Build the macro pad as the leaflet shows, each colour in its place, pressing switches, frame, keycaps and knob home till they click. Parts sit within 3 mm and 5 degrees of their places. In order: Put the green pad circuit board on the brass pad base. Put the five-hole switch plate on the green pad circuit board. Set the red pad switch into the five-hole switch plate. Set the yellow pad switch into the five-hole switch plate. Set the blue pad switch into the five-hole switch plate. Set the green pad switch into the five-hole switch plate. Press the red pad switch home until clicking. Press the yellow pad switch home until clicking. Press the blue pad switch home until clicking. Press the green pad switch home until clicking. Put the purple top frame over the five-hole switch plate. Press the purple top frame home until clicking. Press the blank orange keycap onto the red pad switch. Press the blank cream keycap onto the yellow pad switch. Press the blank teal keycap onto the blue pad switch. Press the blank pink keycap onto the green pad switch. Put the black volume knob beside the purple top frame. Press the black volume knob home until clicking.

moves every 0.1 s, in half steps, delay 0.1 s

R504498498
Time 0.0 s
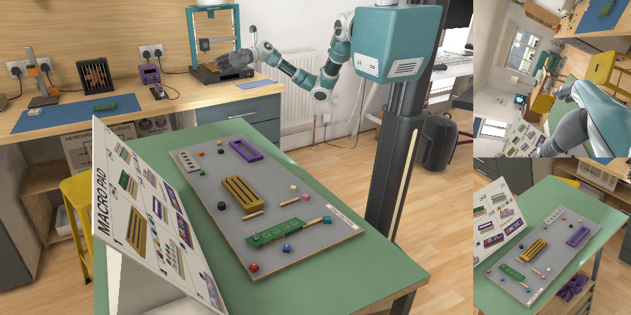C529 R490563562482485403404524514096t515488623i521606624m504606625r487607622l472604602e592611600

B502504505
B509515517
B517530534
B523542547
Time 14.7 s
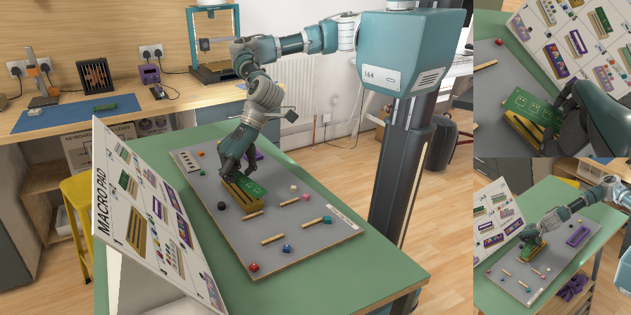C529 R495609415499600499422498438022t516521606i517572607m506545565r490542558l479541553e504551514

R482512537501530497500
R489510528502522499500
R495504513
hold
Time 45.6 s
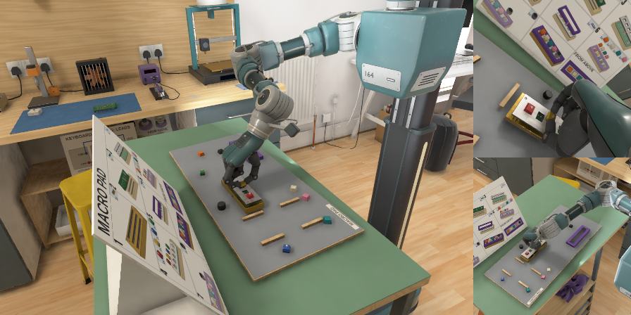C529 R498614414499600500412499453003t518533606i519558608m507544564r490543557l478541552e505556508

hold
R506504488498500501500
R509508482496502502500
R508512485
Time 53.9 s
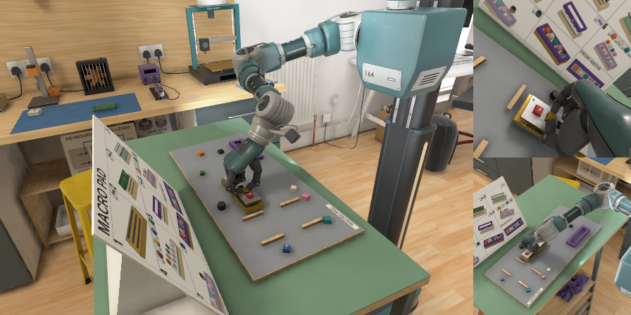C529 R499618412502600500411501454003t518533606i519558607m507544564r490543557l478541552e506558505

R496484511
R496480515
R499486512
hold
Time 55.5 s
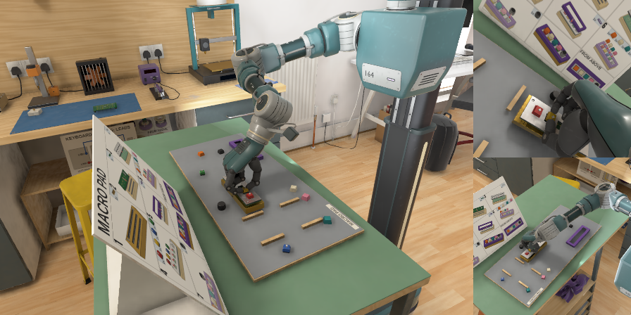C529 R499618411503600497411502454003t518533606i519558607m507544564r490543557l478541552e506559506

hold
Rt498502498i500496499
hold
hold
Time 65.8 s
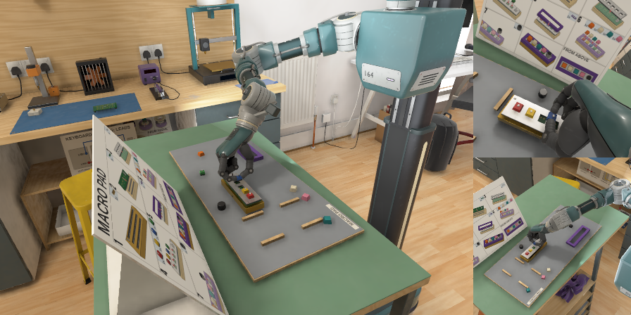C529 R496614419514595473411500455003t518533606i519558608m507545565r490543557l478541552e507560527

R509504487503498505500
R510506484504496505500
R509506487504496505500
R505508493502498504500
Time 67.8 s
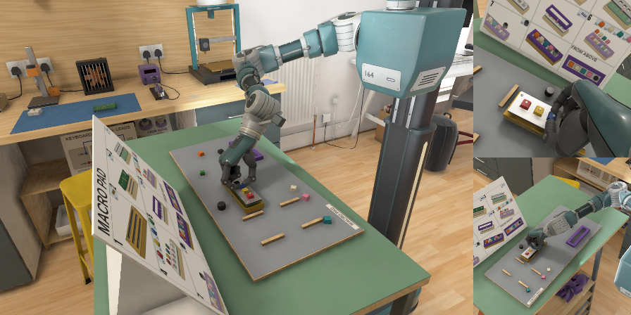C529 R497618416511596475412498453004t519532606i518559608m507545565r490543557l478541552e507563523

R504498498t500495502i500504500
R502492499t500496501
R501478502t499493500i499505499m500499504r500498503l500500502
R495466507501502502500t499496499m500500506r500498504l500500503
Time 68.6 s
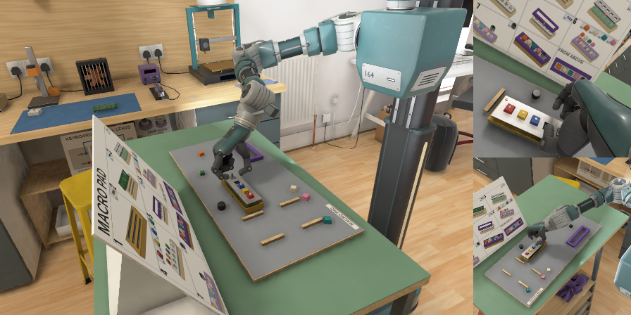C529 R489613424508597477409498459015t517526607i517568608m506544573r490540563l478541556e507557530

R435502567507518501500r500500502l501499502
R438506565507516501500
R443512561507514501500e507492532
R451516555505512502500e506494526
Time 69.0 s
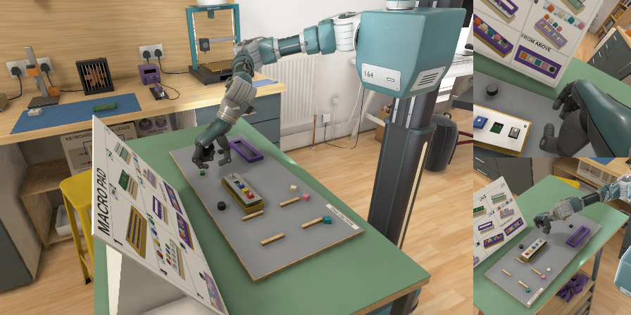C529 R475614439506598481404500470014t517526607i517568608m506544574r490540566l479539559e508556538

R462518541503510501500e505498520
R474518528503506501500
R487510515
hold
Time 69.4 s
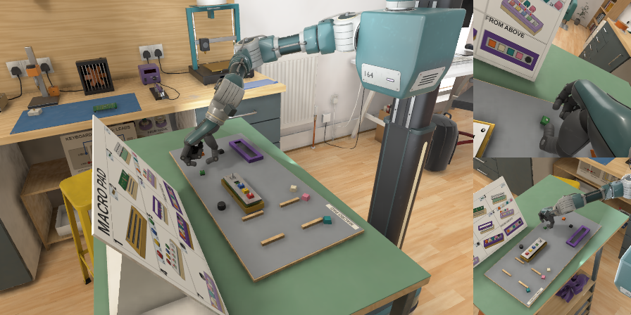C529 R467618447504599483403500476014t517526607i517568608m506544574r490540566l479539559e509556541

hold
hold
R505510496
R507520492
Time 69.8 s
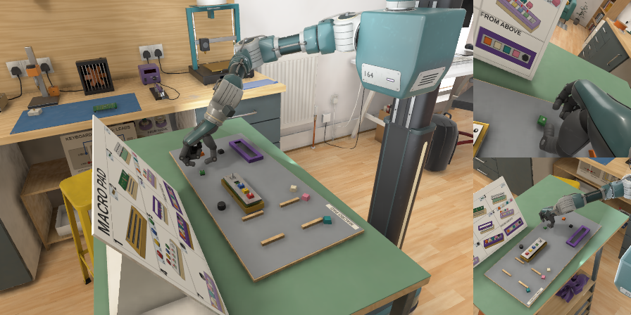C529 R467619447504599483403500476014t517526607i517568608m506544574r490540566l479539559e509556541

R506524490
R505522493
R505518496
R505514496
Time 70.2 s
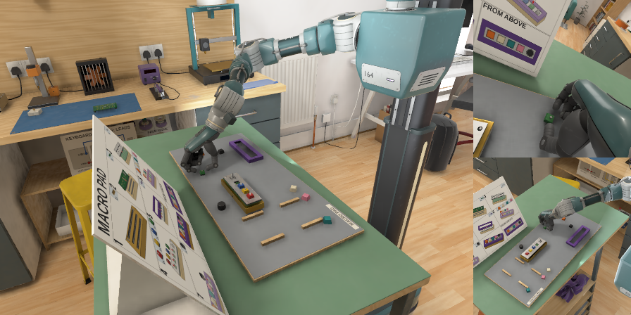C529 R468624446504599484403500476014t517526607i517568608m506544574r490540566l479539559e509559540

R503510496
hold
hold
Rt500503500i500497500
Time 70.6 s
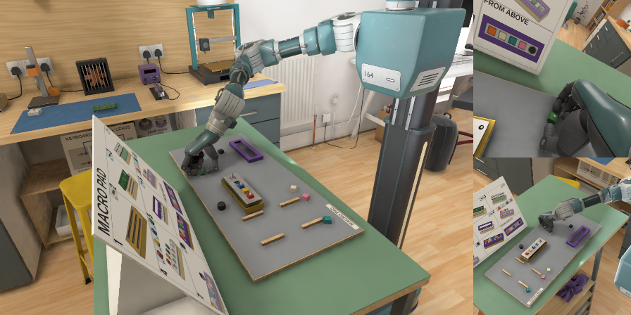C529 R468625445504599483403500476014t517526607i517568608m506544574r490540566l479539559e509560539

Rt500505500i501495500
Ri501495500
Ri501495500
Rt500502500i500495500
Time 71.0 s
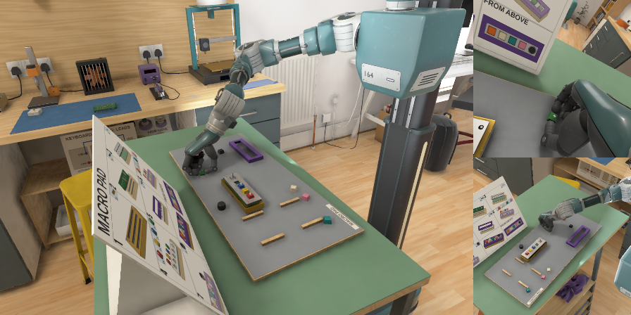C529 R468625445504599483403500476007t517531607i518562608m506544574r490540566l479539559e509560539

Ri500495500
Rt500502500i500495500
Rt500499499i500499499
Rt501502498i501497498m500500498r500500498l500500499
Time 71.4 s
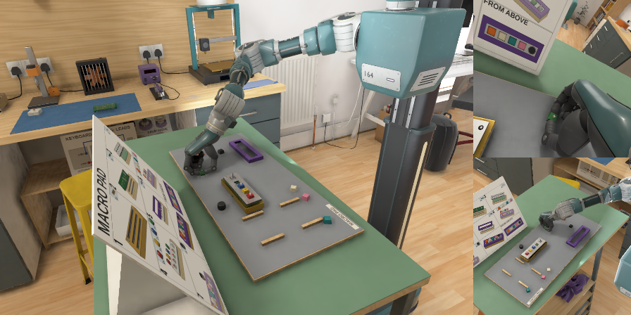C529 R468625445504599483403500476004t517532607i518558609m507544574r490540566l479539559e509560539

Rt501503498m500500497r500500497l500500497
Rt500504498i500496498m500500497r500500497
Ri500496499m500500497r500500497l501500497
Rm500500497r500500497
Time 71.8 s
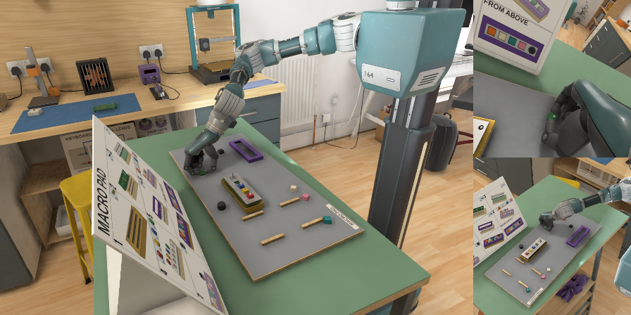C529 R468625445504599483403500476003t518533606i518558608m507544571r490540562l479539556e509560539

Rm500500497r500500497l501501498
Rm500500497r500501497l500501498
R503498501
R503482501m500500497l500501498
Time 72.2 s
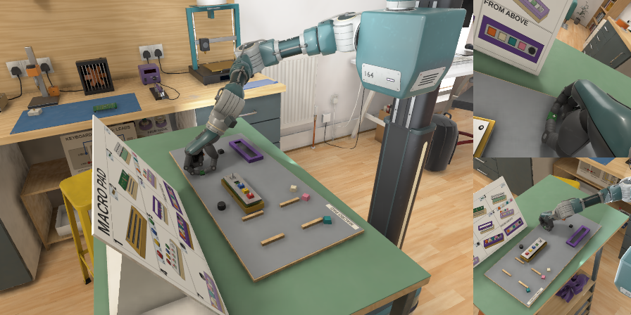C529 R468625445504599483403500476002t518533606i518558608m507544567r490541559l479540553e509560539

R505460497
R516436488500498500500t500502499i501495497m500501498r499501499
R529428477500494500500e492468493
R549440459500490500500e489470483
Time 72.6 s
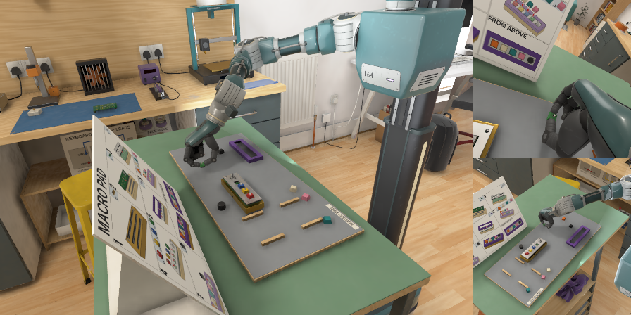C529 R470613443504599483403500474003t518533606i518558608m507545564r490541558l479541552e508555540

R566460444500484500500
R575472435502482499500
R576478437502482499500
R570498442500482500500
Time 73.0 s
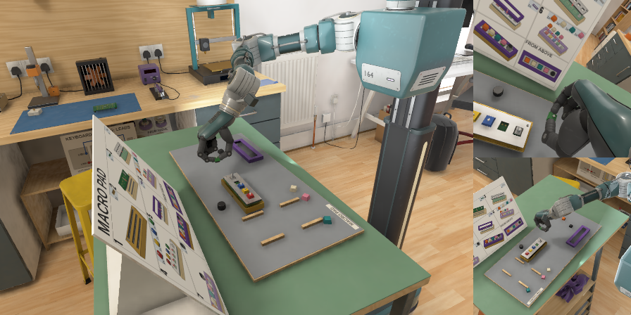C529 R485607431507599485407500463003t518533606i518558608m507545564r490541558l479541552e506553531

R555522453500484500500
R533536473500490500500e499514480
R516538488500494500500
R505522497
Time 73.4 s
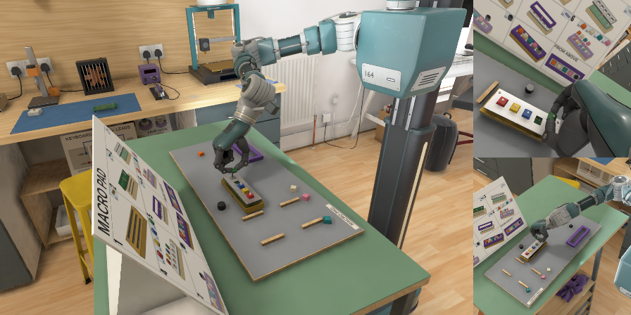C529 R492613424508599485411500455003t518533606i518558608m507545564r490542558l479541552e506556526

R504510500
hold
hold
R505500493497496504500
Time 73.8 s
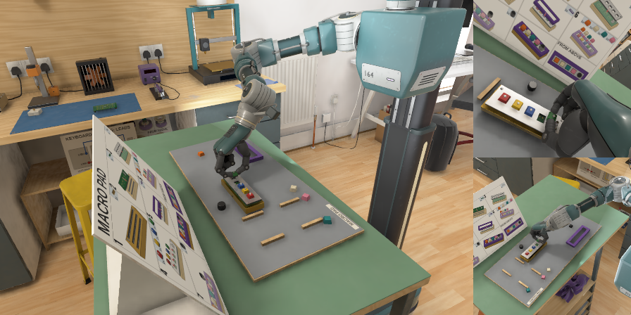C529 R493614425508599485411500455003t518533606i518558608m507545564r490541558l479541552e506557526

R510502489495494504500
R512504488496492506500
R510506489496494506500
R507508492497496504500
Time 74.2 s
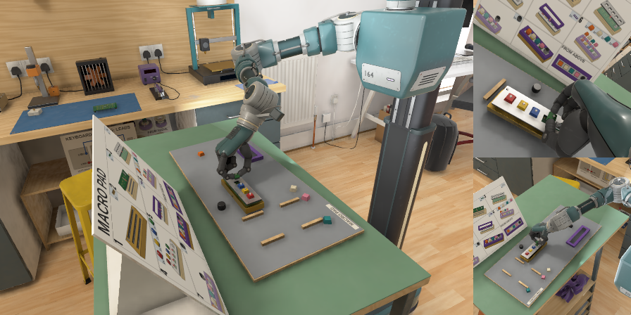C529 R494615422505598483413496451003t518533606i518558608m507545564r490542558l479541552e506558526

R503510496
R502508499
R502506499
R504506498
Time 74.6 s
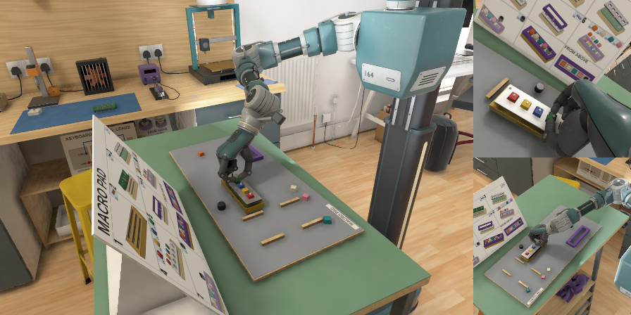C529 R494617422505598482413495450003t518533606i518558608m507545564r490542558l479541552e506560526

R502506499
R502506499
R502504499t499502499i501495497r500501499
hold
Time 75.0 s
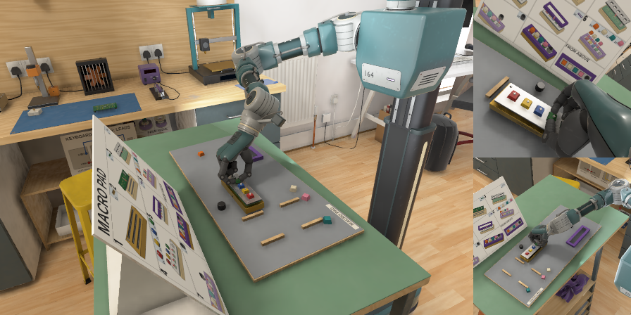C529 R494618422505598482413495450003t518533606i518558608m507545564r490542558l479541552e507560526

hold
Rt499501499i501496498
Ri500499500
Rt500499500i500501500
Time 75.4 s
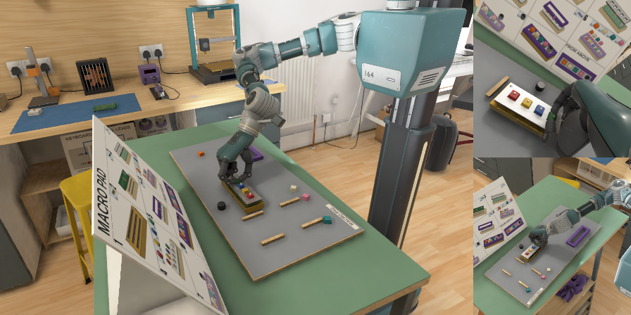C529 R494618422505598482413495450003t518533606i518558608m507545564r490542557l479541552e507560526

Rt500498500
Rt501497501i500502500
R503498501t500497501i499503500
R503496501t500495501i499504500
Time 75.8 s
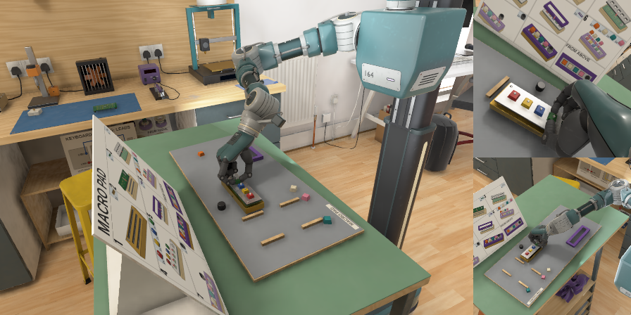C529 R494618422505598482413495450006t518531606i518560608m507545564r490542557l479541552e507560526

R502492499t500495500
R504478498t500497500i500502500r500500501
R506464495499500503500t500501500i500502500m500499505r500498503l500499502
R519464475493500512500m500499507r500497504l501497503
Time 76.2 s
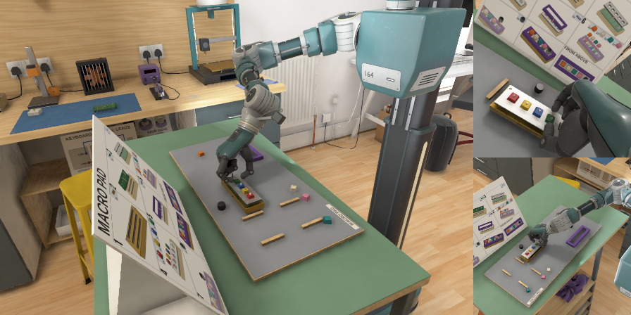C529 R494614422504598482413494450012t518527607i518564608m507544565r490542558l479541553e506559526

R533474453486500522500m500499507r500499506l500499505e500512467
R541484442482498527500t499501500m500500505l500499504e502522459
R539488443482498527500r500501503l500500503e506528457
R532492456484500521500r500500502e506526466
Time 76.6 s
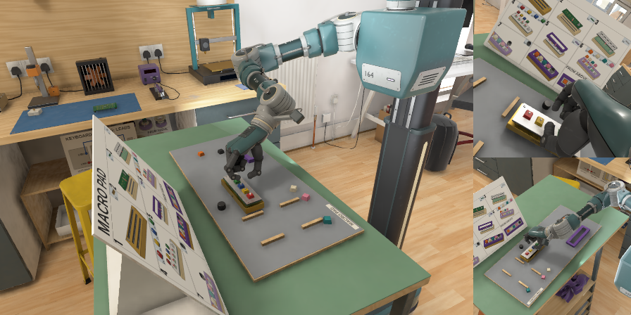C529 R500610411488595471417474451010t517529607i518565608m507543573r490540564l478539558e507562518

R523494469489500514500r500500502l501500502
R513496485495500507500
Rl500500501
R502500499
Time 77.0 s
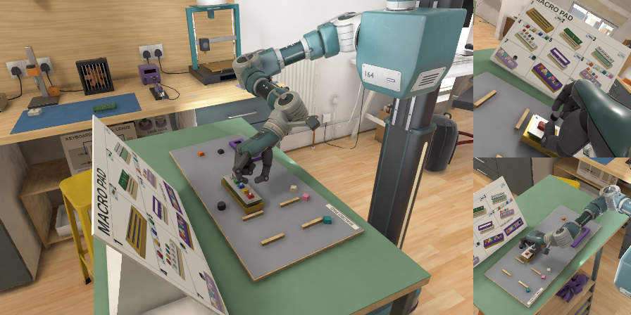C529 R503609406482592466418466453010t517529607i518565608m507544574r490540566l479539560e507565514

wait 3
Rt504502501i499503502m499500502
Rt525514502i499519508m499499515r500499505l501500501
Rt542531495i500546508m497528545r498509534l500500514
Rt542547481i507562494m497581544r494551553l492522540
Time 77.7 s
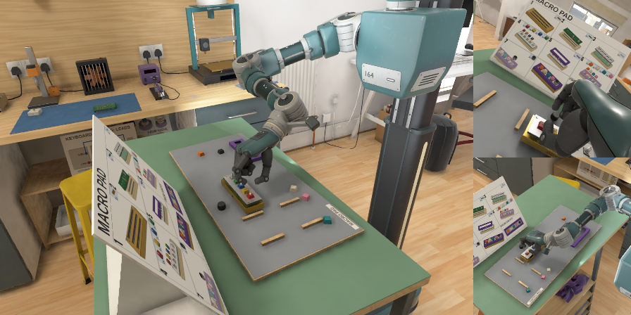C529 R503609406482592466418466453008t534537610i516578615m506542585r490539570l479539561e507565514

Rt521554470i510555480m499601513r493594530l482564536
Rt496547469m501574485r493587499l481576511
Rt487528481r499548482l488558485
Rt492509493i500499501m500506495r501512491l497521488
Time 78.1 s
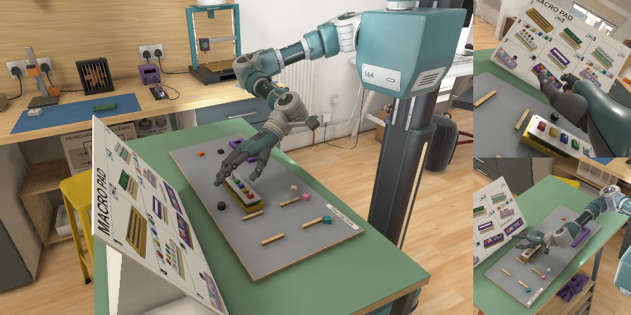C529 R503609406482592466418466453029t564599576i526641599m504645611r482632609l461607598e507565514

Rt497494506i494477519m499478513r502494504l500506495
Rt495479513i491445529m499430514r502458516l502481512
Rt485465513i492420521m502405480r505416497l511440510
Rt473457503i497435507m503428453r506417460l517425481
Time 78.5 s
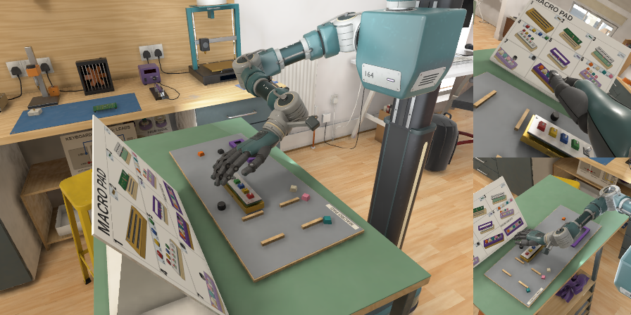C529 R503609406482592466418466453000t554589584i518603624m503595625r484608618l461606598e507565514

Rt472462497i501463498m503470456r505451451l513446461
Rt480475494i501488498l509482466
Rt489489497i500495499m500499494l503498486
Rt496497497i500498500r500500494l501500494
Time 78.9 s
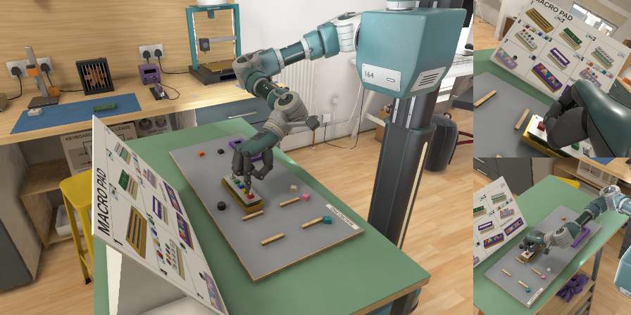C529 R503609406482592466418466453000t524546583i516553626m506544576r490539571l477539565e507565514

R502504499t498499498i501496499r500501495l500500496
R502514499
R504522498
R504524498
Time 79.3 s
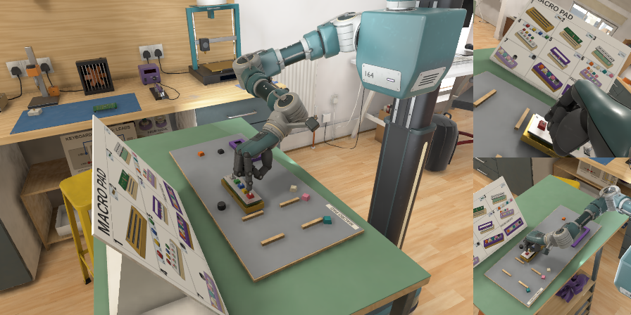C529 R503611406481592466418466453000t521545580i517548625m506544575r490540566l477539560e508566514

R504526498
R503534501
R503538501
hold
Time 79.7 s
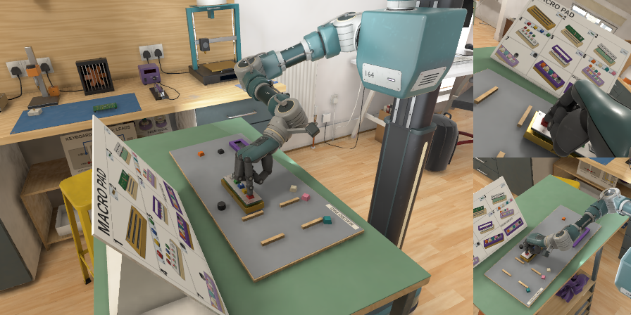C529 R503613406481591464419464454000t521545580i517548625m506544575r490540566l477539560e509568514

R503526501
R503506501e497492499
R500492504i499498499e495484503
R496486511
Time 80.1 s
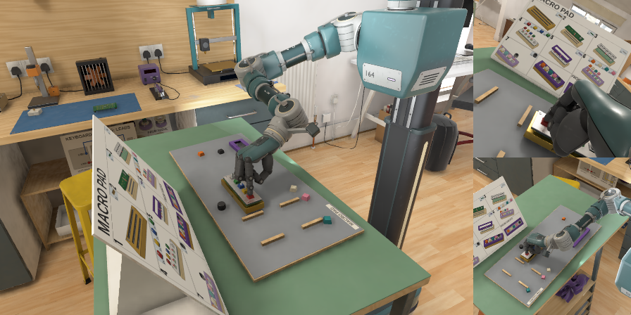C529 R503612406481592465419466453000t521545580i517549625m506544575r490540566l477539560e508567514

R493486521
R490494529
R491508527i500501500
R495518513
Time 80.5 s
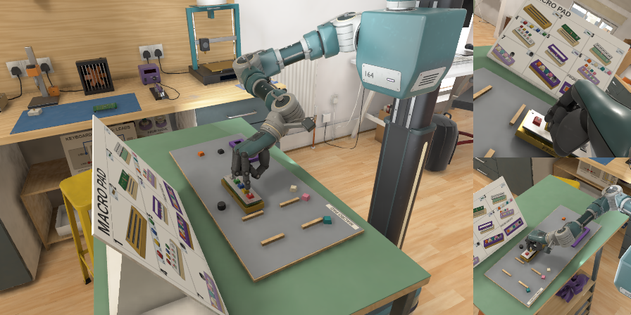C529 R500611411481592466418466453000t521545580i517547624m506544575r490540566l477539560e508566520

R501524502i500499500
R502534499i500500501
R503538501e504510498
Ri500502501e504510498
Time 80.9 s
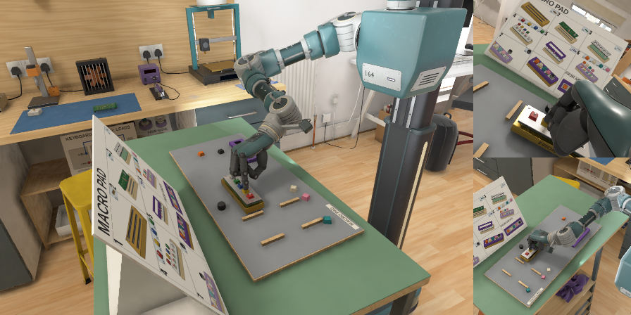C529 R500613412481591464419464454000t521545580i518546624m506544575r490540566l477539560e508567521

R500526500
R500506500i499503501
R497492504i499503501
R495484509
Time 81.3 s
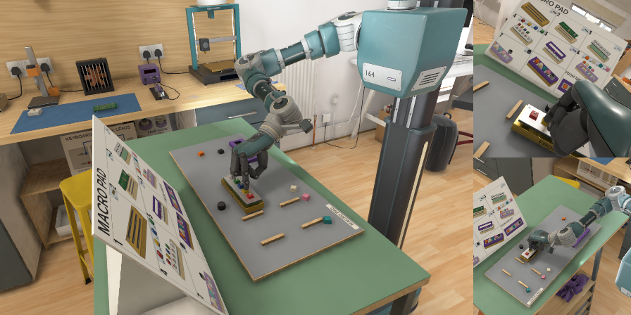C529 R500612412482592465419466453000t521544580i518546624m506544575r490540566l477539560e508567521

R492486520i499503501e495480522
R490494529i499500500
R491508527i500499500
R498518514
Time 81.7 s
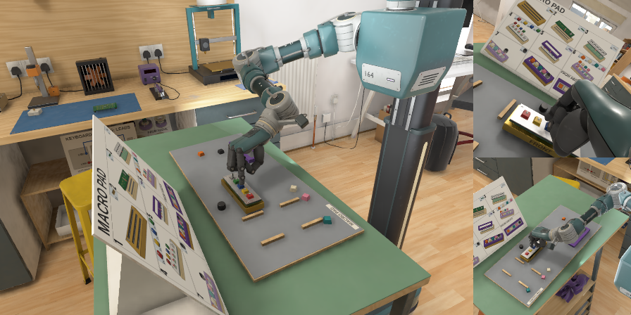C529 R497611417481592466418466453000t521545580i517549625m506544575r490540566l477539560e508564526

R501526502
R502534499
R503538501i500499500
R503536501
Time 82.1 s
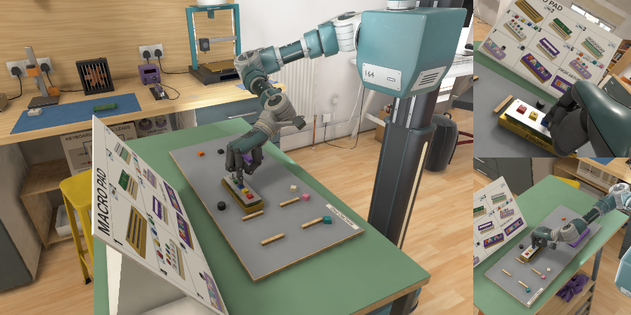C529 R497613417480591464419464454000t521545580i517548625m506544575r490540566l477539560e508566527

R503526501
R502506499
R499492503e495486504
R498486510e496482511
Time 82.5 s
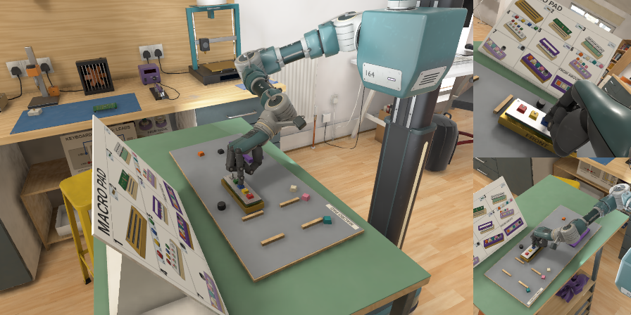C529 R497612417481592465418466453000t521545580i517548624m506544575r490540566l477539560e508565527

R494486520
R492494529
R491506527
R495518513
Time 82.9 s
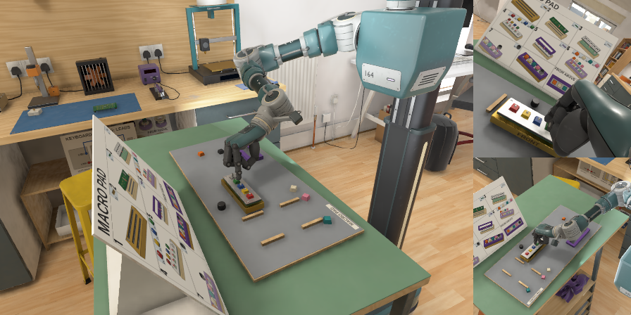C529 R495611422482592466418466453000t521544580i517547624m506544575r490540566l477539560e508563532

R501526502
R503534496i500502501
R502538499
R502538499
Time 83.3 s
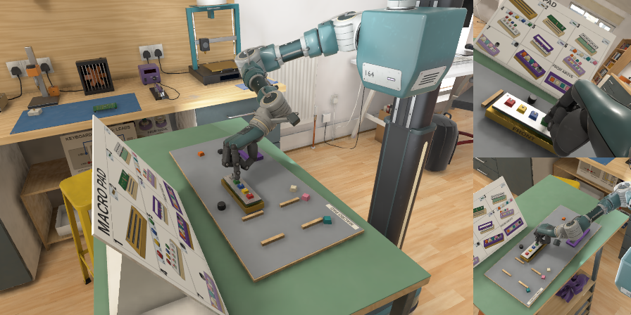C529 R494612423480591464419464454000t521544580i518546624m506544575r490540566l477539560e509565533

R502526499i499503501
R502508499e496490500
R498486501
R496466506i499502501
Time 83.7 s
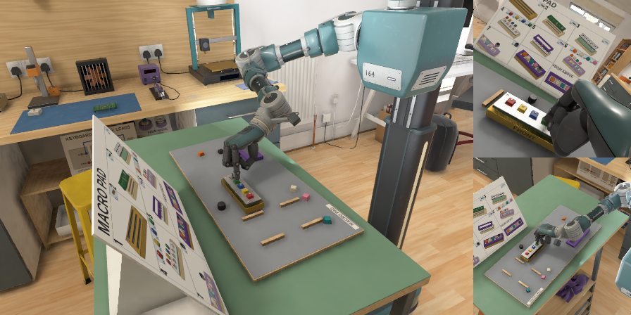C529 R495612423481592465419466453000t521545580i517547624m506544575r490540566l477539560e508563533

R496454511
R498460514i500499500
R498476510
R501490502
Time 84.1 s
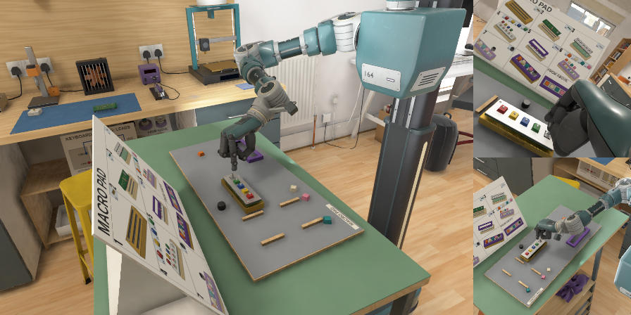C529 R493605426481592466418466453000t521545580i517548625m506544575r490540566l477539560e508559536

hold
hold
hold
Rt500500502i499503501
Rt499498518i498517504
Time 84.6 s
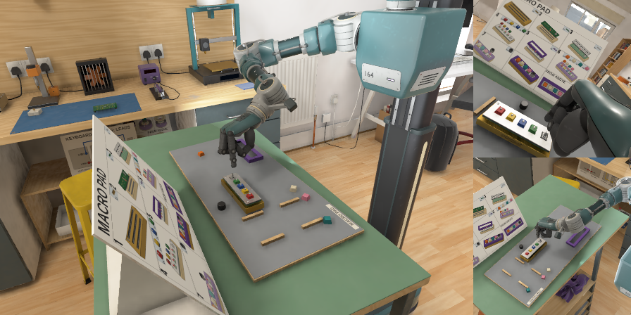C529 R493604426482592466418466453000t521545580i517548625m506544575r490540566l477539560e508559536

Rt497481538i497537503
Rt496458540i499547499l501500500
Rt496448523i500540495
Rt498463506
